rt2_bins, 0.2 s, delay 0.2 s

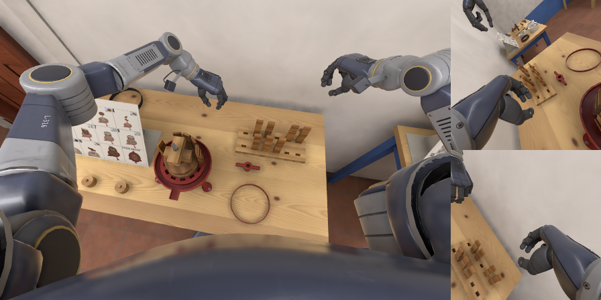R 467 -342 408, 17 4 -98, 96 20 17, 16, tips 15 31 124, 24 63 125, 6 62 125, -10 40 66, -22 39 59. L 553 -3 259, -4 -7 -100, 26 96 -7, 19, tips 15 -30 124, 24 -64 125, 6 -64 125, -10 -40 66, -21 -39 59. Base. Head -5 65. Camera 95 -7 844, 42 -4 -91, -9 -100 0

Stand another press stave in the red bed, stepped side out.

0 128 128 128 128 128 128 212 128 128 128 128 128 128 128 128 128 128 128 128 128 128 128 126 110 127 130 128 169 199 128 128 128 128 128 128 128 128 128 128 128 128 128 128 128 128 128 128 128 128
